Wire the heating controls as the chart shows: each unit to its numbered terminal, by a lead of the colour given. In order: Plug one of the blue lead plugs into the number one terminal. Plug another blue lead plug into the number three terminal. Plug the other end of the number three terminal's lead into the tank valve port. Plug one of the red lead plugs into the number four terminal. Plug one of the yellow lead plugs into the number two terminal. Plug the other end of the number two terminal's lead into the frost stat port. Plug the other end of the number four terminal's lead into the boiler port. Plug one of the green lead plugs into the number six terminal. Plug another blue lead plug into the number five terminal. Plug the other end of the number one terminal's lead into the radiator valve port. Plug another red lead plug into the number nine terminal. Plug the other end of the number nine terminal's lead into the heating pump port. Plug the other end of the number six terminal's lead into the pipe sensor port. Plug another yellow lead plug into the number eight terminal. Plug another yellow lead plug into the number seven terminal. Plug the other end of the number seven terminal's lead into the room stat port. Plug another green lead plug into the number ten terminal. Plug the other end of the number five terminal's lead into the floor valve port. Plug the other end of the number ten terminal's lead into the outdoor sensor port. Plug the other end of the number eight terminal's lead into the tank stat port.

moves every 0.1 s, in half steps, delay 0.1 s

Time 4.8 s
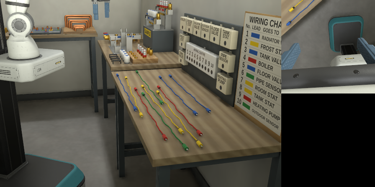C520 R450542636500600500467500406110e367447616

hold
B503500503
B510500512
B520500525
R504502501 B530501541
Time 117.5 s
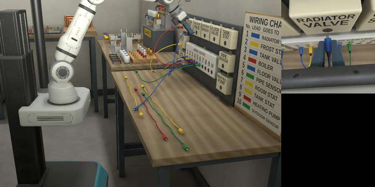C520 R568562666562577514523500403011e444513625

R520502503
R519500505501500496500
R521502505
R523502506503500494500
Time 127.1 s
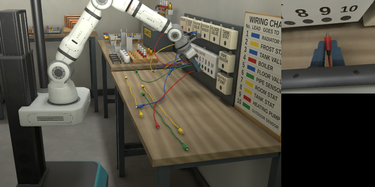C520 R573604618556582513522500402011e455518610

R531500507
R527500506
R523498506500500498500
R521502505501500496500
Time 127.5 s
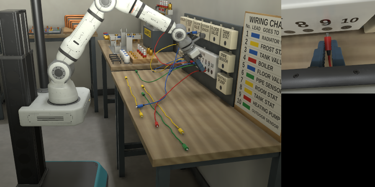C520 R578603619556582513522500402011e459520610

R519500505
R519500505
R521502505501498496500
R519502505
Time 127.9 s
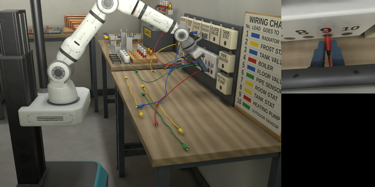C520 R581604620557581513522500402011e462522611

R519504505501500494500
hold
hold
R508502501500500498500
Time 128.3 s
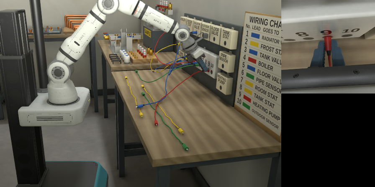C520 R581604620557581512522499403011e462523611

R496500499500500502500
R494500499
hold
hold
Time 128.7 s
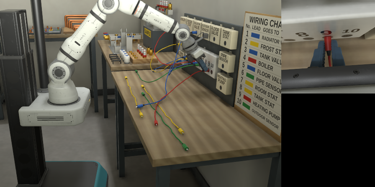C520 R581604620556582513522500403011e462522611

R494500499500500502511
hold
hold
hold
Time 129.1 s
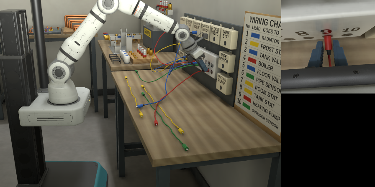C520 R581604620556582513522500403022e461522611

R490486496
R473462492500502500500
R455446479500510500500
R442448460500522500500
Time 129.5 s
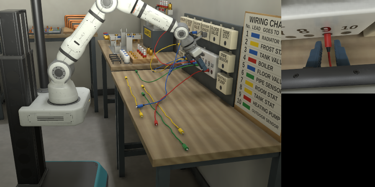C520 R579601619556582512522500402022e459520610

R440462444500534500500
R441474436500538500500
R444486432500540500500
R447494429500540500500
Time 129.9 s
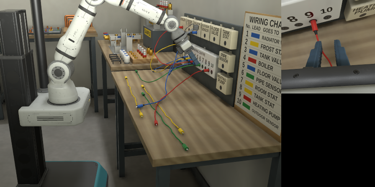C520 R567592610558582501502500400022e446512609

R447498427500540500500
R449502425500540502500
R451506423500540502500
R453510424500540500500
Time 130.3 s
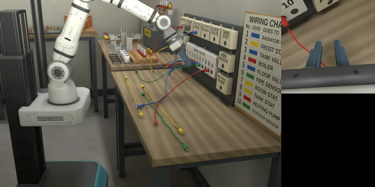C520 R556592595556582485474500403022e437509607

R454512422500540500500
R453514424500540500500
R455516424498540500500
R455520424498540502500
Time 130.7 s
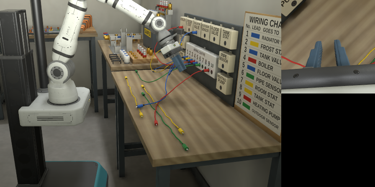C520 R546594579549582471448501414022e434507605

R455522424500540502500
R457526424500540500500
R457528424500540500500
R457530426500540500500
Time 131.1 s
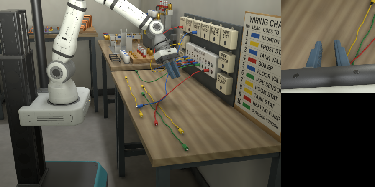C520 R537599563539582458427500432022e434507603

R457532428500540500500
R459534429498540500500
R460538431498540502500
R460540433500538500500
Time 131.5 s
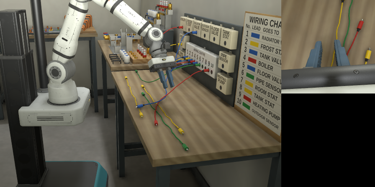C520 R528605549526582449411500455022e437509599

R460542433500538500500
R460544435500540500500
R463546439500538502500
R462546443500530500500
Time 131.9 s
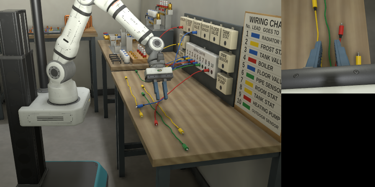C520 R520614535511582444402500481022e443512594

R470536459500520500500
R483518479
hold
hold
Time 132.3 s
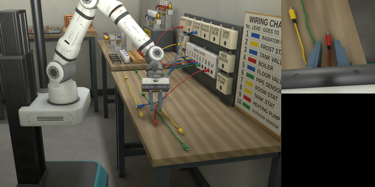C520 R515621526502582443400500497022e447515589

hold
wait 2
R502500502
hold
hold
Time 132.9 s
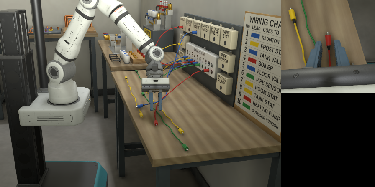C520 R515621527502582443400500497022e447515589

hold
R500520488
R501538478500498500500
R501544478
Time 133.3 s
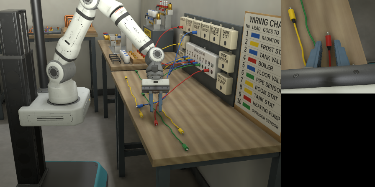C520 R515624525502582443400500497022e448516588

R502534488
R501530496
R500528498
R498518500
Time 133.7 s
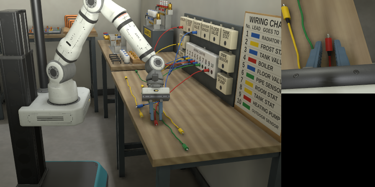C520 R515631523502582443400500496022e452519585

hold
R500500500
R500498500500500500477
hold
hold
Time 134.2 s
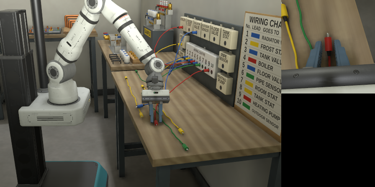C520 R515632523502582443400500496022e453520585

R500500500
hold
hold
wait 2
R502470500500498500500
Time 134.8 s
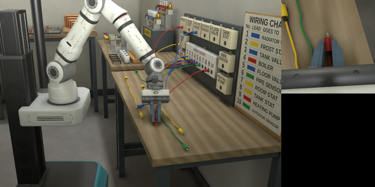C520 R515632523502582443400500496012e453520585

R506440503500494500500
R514422512500484500500
R525426522500472500500
R538438530500464500500
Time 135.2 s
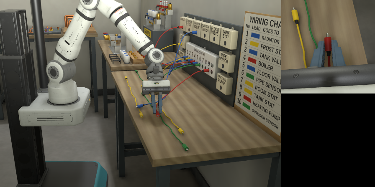C520 R517621524507582443401500488012e448516587

R541448535500460500500
R547460538500460500500
R548464542500460500500
R550470544500462498500
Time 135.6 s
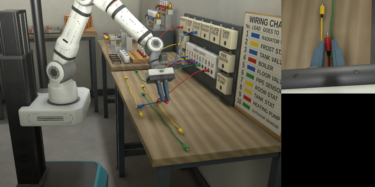C520 R526611532522582447408499462012e442512592

R551476549500462498500
R551480549500462500500
R553484549500460500500
R553488551500460500500
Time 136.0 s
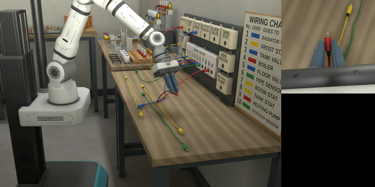C520 R536606541535582454421499438012e440511595

R553490551502462500500
R552494553502462500500
R552496553500460498500
R550500553500460498500
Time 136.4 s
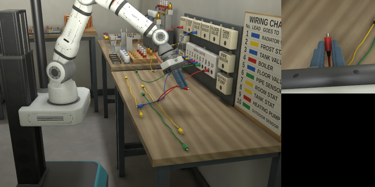C520 R547604552546582466441500419012e442511596

R550504553500460500500
R550508553500462500500
R550510553500462500500
R548512552500460500500
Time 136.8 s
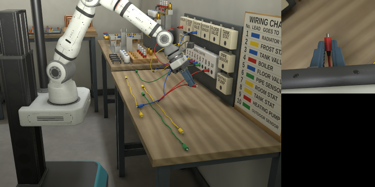C520 R557605563554582480465500406012e446513596

R548516552500460500500
R549518550500460500500
R549520548500460500500
R549524546500460500500
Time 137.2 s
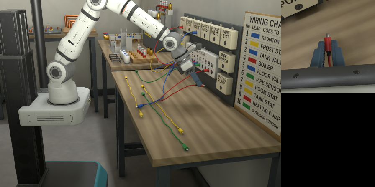C520 R568609573557582495492500400012e453517596

R550526544500462500500
R553526537500466498500
R552524529500474498500
R534516518500484500500
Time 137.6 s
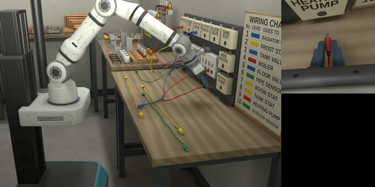C520 R578614581557582510517500402012e462524595

hold
R500498500
hold
hold
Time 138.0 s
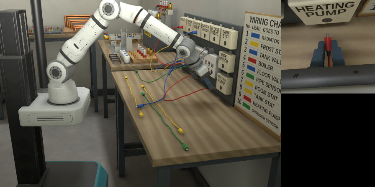C520 R581615583556582512522499402012e466528594

hold
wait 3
R512498502
R526496504500498500500
R532498505
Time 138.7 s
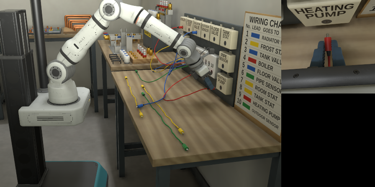C520 R583615583556582512522500402012e467528594

R527498506
R523500506500500498500
R521500505501500496500
R520500503
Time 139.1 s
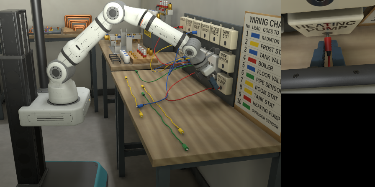C520 R588615584556582513523499403012e471532594

R522502503
R523502506501500496500
R521502505501500494500
hold
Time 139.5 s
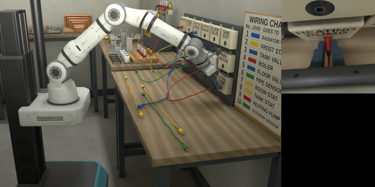C520 R590615584556582513523500403012e473534594

hold
R508500501500500498500
R496498499500500500500
R494498499
hold
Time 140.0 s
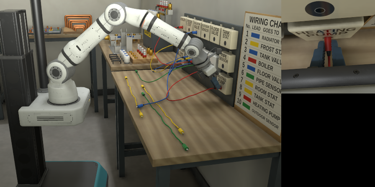C520 R590615584556582513523500403012e472533594

R494498499500500502500
hold
hold
R494498499500500502511
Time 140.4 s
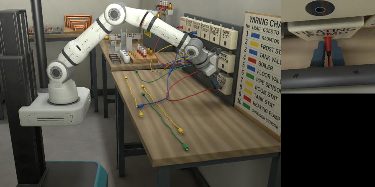C520 R590615584556582513523500403012e472533594

hold
hold
hold
R496496499
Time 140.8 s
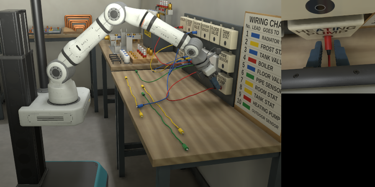C520 R589615584556582513523500403023e472533594

R482476497
R462456500500498500500
R433452516500490500500
R413462535500480500500
